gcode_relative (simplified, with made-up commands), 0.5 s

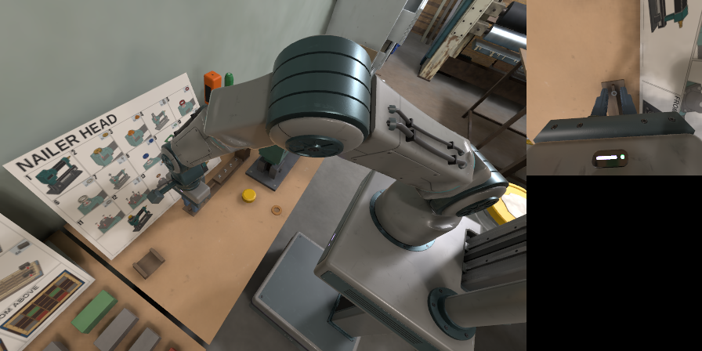R 538 239 23, 0 0 -100, 100 0 0, 22. Base. Camera 253 453 650, 24 -56 -79, -81 -57 16

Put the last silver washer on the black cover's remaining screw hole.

G91 G1 X0.0 Y0.3 Z0.6 A0.0 B0.0 C0.0 S6.4
